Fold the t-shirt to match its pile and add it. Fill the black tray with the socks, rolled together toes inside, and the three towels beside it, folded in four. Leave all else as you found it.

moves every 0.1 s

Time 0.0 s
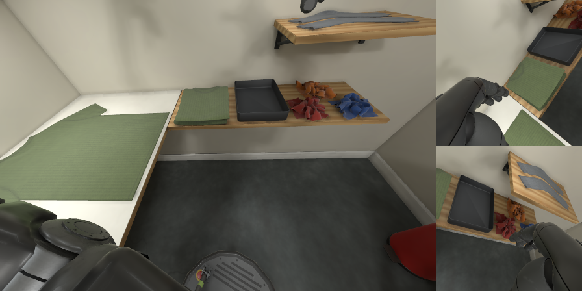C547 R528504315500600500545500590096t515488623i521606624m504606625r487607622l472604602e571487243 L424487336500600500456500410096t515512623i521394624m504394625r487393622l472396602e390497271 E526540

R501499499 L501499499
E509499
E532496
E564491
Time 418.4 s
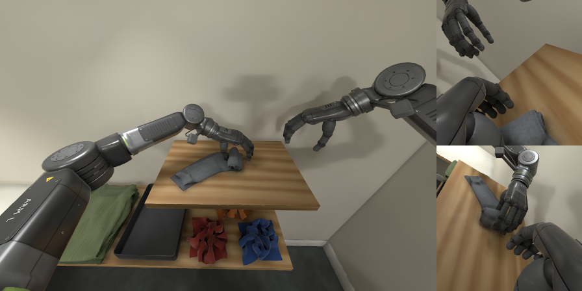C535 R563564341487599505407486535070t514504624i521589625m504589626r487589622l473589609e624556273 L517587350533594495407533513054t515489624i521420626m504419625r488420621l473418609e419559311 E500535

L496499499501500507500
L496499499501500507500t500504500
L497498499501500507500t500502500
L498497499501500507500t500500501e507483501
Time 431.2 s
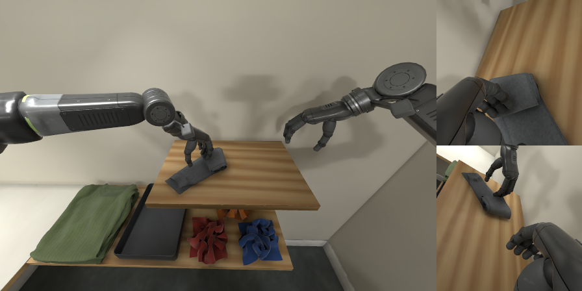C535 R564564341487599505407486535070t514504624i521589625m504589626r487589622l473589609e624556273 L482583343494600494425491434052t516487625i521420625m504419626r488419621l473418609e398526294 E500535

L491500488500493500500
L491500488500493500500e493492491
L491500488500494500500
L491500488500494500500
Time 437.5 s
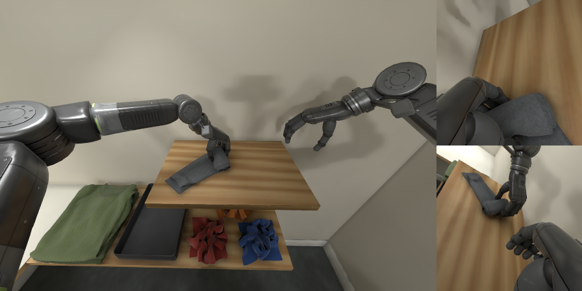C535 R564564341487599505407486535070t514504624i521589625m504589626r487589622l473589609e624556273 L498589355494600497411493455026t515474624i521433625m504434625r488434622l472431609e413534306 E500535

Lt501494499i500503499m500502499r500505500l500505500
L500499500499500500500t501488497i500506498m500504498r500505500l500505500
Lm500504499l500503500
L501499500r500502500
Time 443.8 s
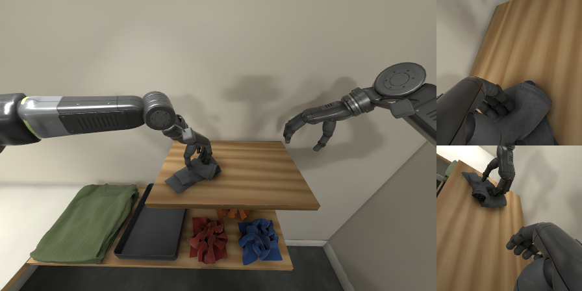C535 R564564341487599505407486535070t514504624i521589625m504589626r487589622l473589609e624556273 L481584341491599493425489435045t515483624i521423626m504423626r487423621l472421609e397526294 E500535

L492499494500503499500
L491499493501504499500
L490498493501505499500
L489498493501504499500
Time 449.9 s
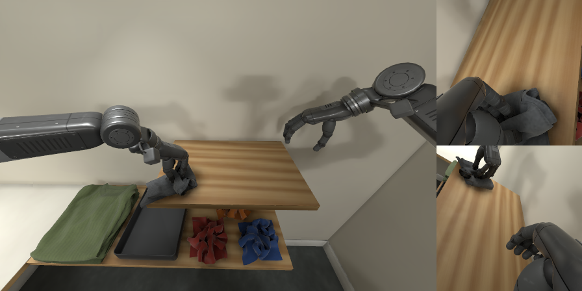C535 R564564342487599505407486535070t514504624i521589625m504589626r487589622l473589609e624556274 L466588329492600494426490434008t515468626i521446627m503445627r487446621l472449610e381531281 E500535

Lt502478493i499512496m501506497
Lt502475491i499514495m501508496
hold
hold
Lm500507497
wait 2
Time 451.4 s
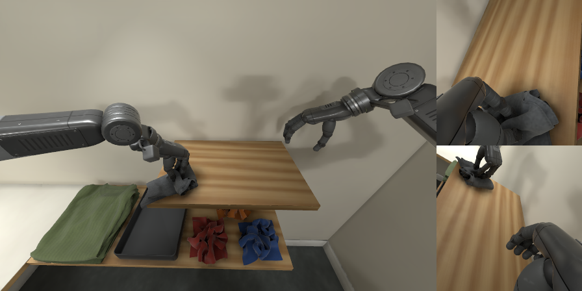C535 R564564342487599505407486535070t514504624i521589625m504589626r487589622l473589609e624556274 L467587330493600493424490436005t516466626i522447627m504446626r487453622l472451609e382531282 E500535

L508491502501505499500
L508493503501505499500
L508495503501506498500
L508496504501506498500
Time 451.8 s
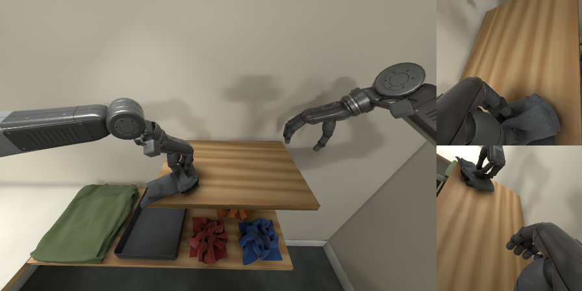C535 R564564342487599505407486535070t514504624i521589625m504589626r487589622l473589609e624556273 L470584331494600495419492442005t516466626i522447627m504446626r487453622l472451609e384531284 E500535

L509496504501507498500
L510497504501507498500e507499507
L510497504501507498500
L510498504501506498500
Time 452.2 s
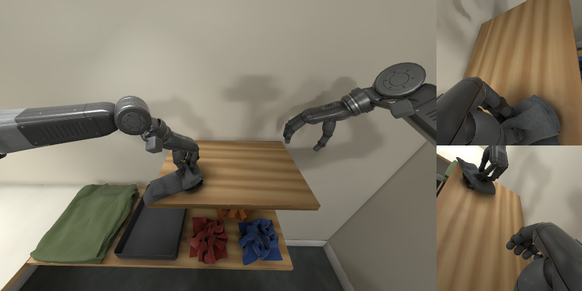C535 R564564341487599505407486535070t514504624i521589625m504589626r487589622l473589609e624556273 L475583334496600497413495450005t516466626i522447627m504446626r487453622l472451609e386531286 E500535

L511498504501506498500
L511498504502507498500
L510498504502506498500
L509499503501505499500
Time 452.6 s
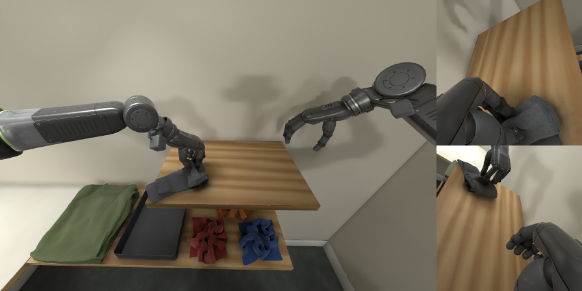C535 R564564341487599505407486535070t514504624i521589625m504589626r487589622l473589609e624556273 L479583336498600499410498457005t517466626i522446627m504446626r487453622l472451609e389532290 E500535

L507499503500504499500
L505499502500503499500
hold
hold
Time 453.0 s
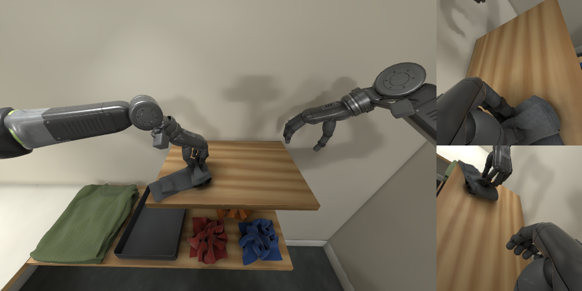C535 R564564341487599505407486535070t514504624i521589625m504589626r487589622l473589609e624556273 L481583337499600499408499461005t517466626i522446627m504446626r487453622l472451609e391533292 E500535

hold
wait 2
L497498498501500499500
L494497497502500498500
L490497496502500496500
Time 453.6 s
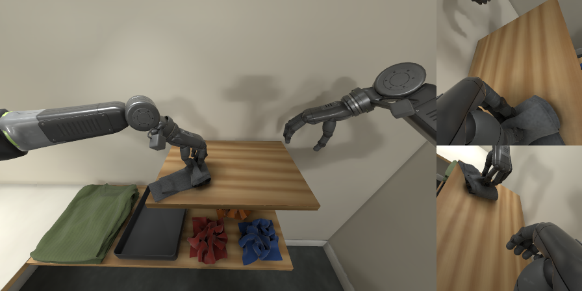C535 R564564341487599505407486535070t514504624i521589625m504589626r487589622l473589609e624556273 L481582336501600500408501461005t517466626i522446627m504446626r487453622l472451609e389534290 E500535

L488497495503500495500
L487497495503500494500
L487497495503500494500
L487498495503500494500
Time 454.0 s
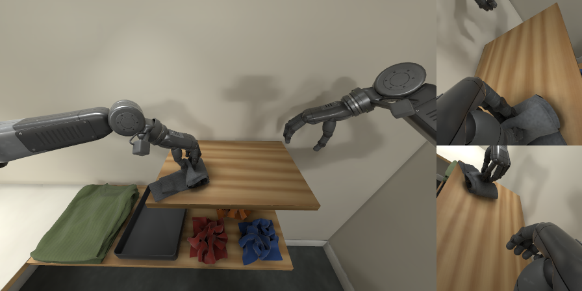C535 R564564341487599505407486535070t514504624i521589625m504589626r487589622l473589609e624556273 L476581335508600504408509461005t517466626i522446627m504446626r487453622l472451609e383537285 E500535

L488499494503499493500
L488500494503499493500e484508483
L487500494503499493500
L487500495503499492500
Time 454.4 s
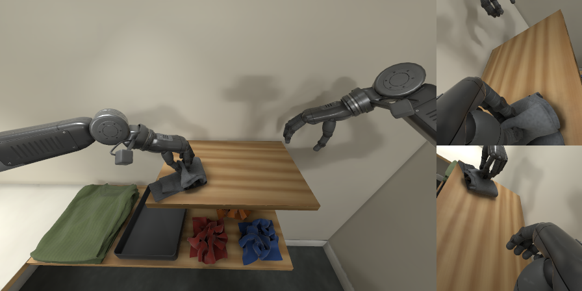C535 R564564341487599505407486535070t514504624i521589625m504589626r487589622l473589609e624556273 L472581334517598509410519460004t517465625i522446627m504446626r487453622l472451609e376541279 E500535

L487502494503499492500
L487503494503499492500
L488503494504499492500
L488503495504499492500
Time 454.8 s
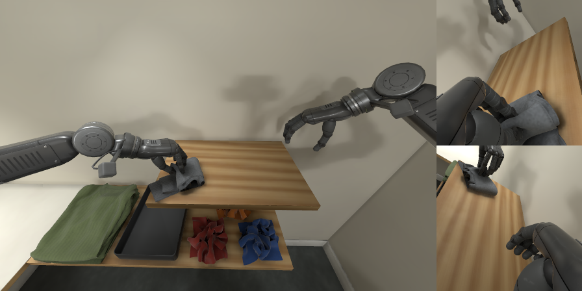C535 R564564342487599505407486535070t514504624i521589625m504589626r487589622l473589609e624556273 L467583332529595514414533460004t517465625i522446627m504446626r487453622l472451609e371547271 E500535

L489504495504499492500
L489504495504499492500
L490505495504499492500
L490506495503499493500
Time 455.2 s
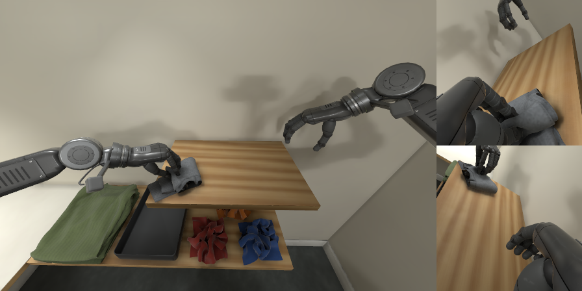C535 R564564342487599505407486535070t514504624i521589625m504589626r487589622l473589609e624556274 L463585331539590520419544461004t517465625i522446627m504445626r487453622l472451609e366552263 E500535

L492506496502499494500
L494504497502499495500
L496502498502500496500
hold
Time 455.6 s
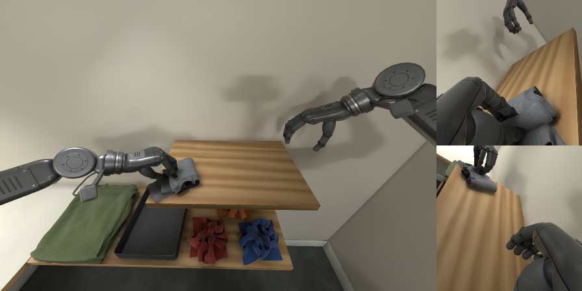C535 R564564342487599505407486535070t514504624i521589625m504589626r487589622l473589609e624556274 L461586330544587522422549461004t517465625i522445627m503445626r487453622l472451609e365555259 E500535

L499500499
hold
hold
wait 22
L503496500499500502500
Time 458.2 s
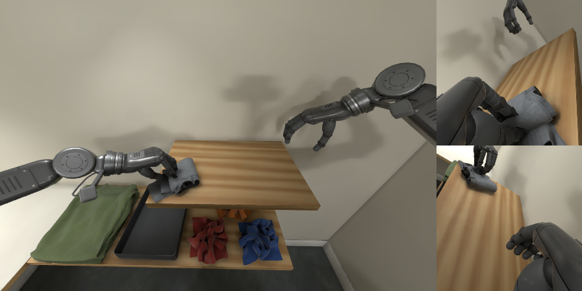C535 R564564342487599505407486535070t514504624i521589625m504589626r487589622l473589609e624556274 L461586330545587522422550462004t517465625i522445627m503445626r487453622l472451609e364555258 E500535

L506491502498500505500
L510486504496500508500
L513483505495501510500
L515482506495501511500
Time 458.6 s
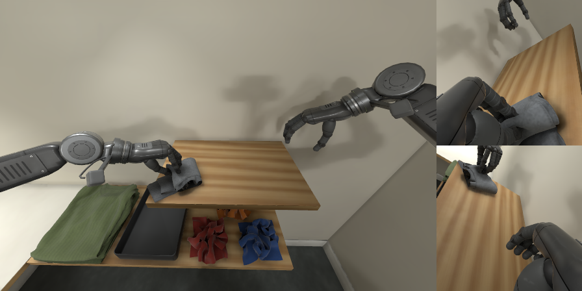C535 R564564342487599505407486535070t514504624i521589625m504589626r487589622l473589609e624556274 L465581332535592517417538460004t517465625i522445627m504445626r487453622l472451609e367551265 E500535

L516482507495500511500e517474528
L516483506496501510500
L516484506497503509500
L516486507497505508500
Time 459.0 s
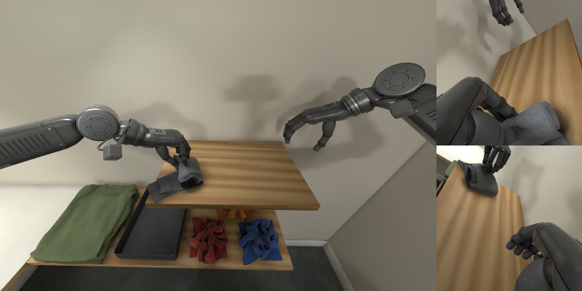C535 R564564342487599505407486535070t514504624i521589625m504589626r487589622l473589609e624556274 L471575335522597510411524460004t517465625i522446627m504445626r487453622l472451609e374542276 E500535

L517487507498506506500
L517487508498507505500
L517488508499507505500
L517488508499507506500
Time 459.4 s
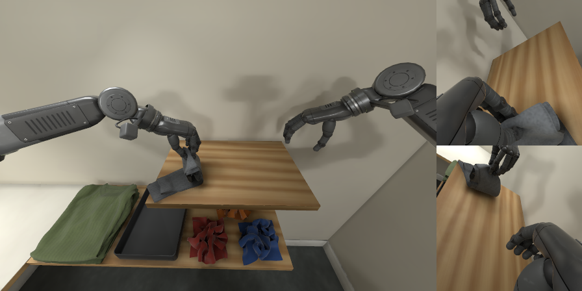C535 R564564341487599505407486535070t514504624i521589625m504589626r487589622l473589609e624556273 L478571338515599506407516468004t517465625i522446627m504446626r487453622l472451609e382537285 E500535

L518488508499507506500
L518488509498507505500
L518489509498507505500
L517490509499507505500e527489517
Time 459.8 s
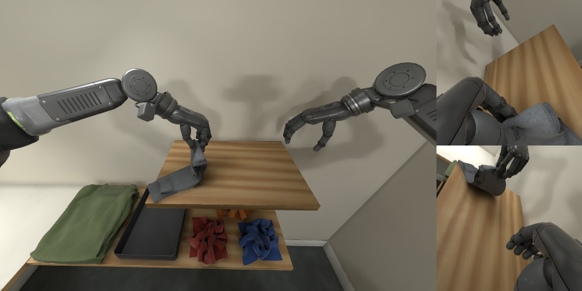C535 R564564341487599505407486535070t514504624i521589625m504589626r487589622l473589609e624556273 L484567341509600503403509476004t517465625i522446627m504446626r487453622l472451609e393533293 E500535

L517489508499508505500e528489516
L517488508499510504500e528493516
L516488508500512503500e528497517
L516489509500512502500e529498516
